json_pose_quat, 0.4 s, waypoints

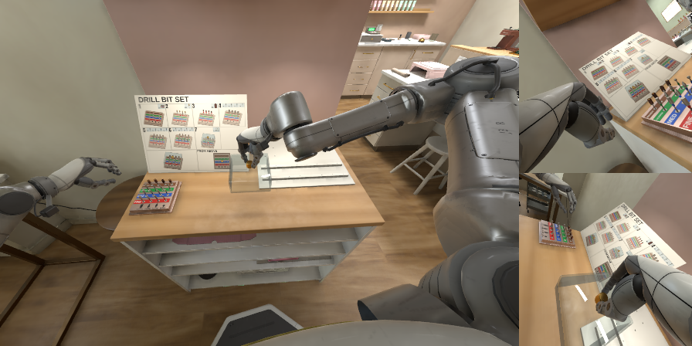R 555 -91 142, 4 3 -100, 82 57 5, 7, tips 16 34 134, 17 66 135, 7 49 68, -11 47 60. L 670 381 76, 47 -33 -82, -67 47 -57, 15, tips 16 -35 134, 24 -66 136, 6 -66 135, -11 -67 131. Base. Head -14 45. Camera 134 -19 519, 68 -17 -71, -24 -97 0
{"right": {"position": [0.555, -0.091, 0.142], "rotation": [0.012, 0.463, 0.886, 0.022], "gripper": 0.007, "thumb": [0.016, 0.034, 0.134], "index": [0.017, 0.066, 0.135], "middle": [0.007, 0.049, 0.068], "ring": [-0.011, 0.047, 0.060]}, "left": {"position": [0.670, 0.381, 0.076], "rotation": [0.138, -0.438, 0.847, -0.267], "gripper": 0.015, "thumb": [0.016, -0.035, 0.134], "index": [0.024, -0.066, 0.136], "middle": [0.006, -0.066, 0.135], "ring": [-0.011, -0.067, 0.131]}, "base": [0.000, 0.000, 0.000], "head": [-0.244, 0.785]}

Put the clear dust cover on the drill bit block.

{"right": {"position": [0.574, 0.064, 0.143], "rotation": [0.011, 0.462, 0.886, 0.023], "gripper": 0.000, "thumb": [0.016, 0.049, 0.130], "index": [0.019, 0.052, 0.131]}, "left": {"position": [0.669, 0.382, 0.076], "gripper": 0.014, "thumb": [0.016, -0.035, 0.135], "middle": [0.006, -0.066, 0.136], "ring": [-0.011, -0.068, 0.131]}, "head": [-0.242, 0.784]}
